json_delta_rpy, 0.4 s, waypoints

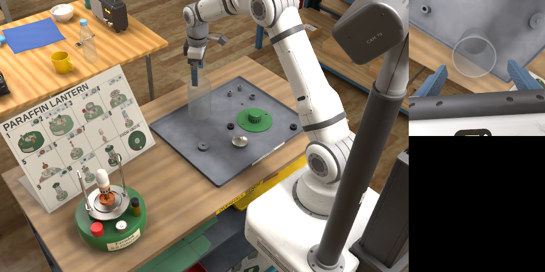R 660 -35 186, -2 1 -100, -67 75 2, 100. Base. Camera -321 721 1074, 56 -45 -69, -63 -78 0

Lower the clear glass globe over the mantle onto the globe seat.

{"arm": {"position": {"x": 0.2, "y": -5.8, "z": -75.4}, "rotation": {"roll": -0.3, "pitch": -0.4, "yaw": -0.5}}, "base": {"forward": 0.1, "left": 0.0, "turn_left": 0.0}}
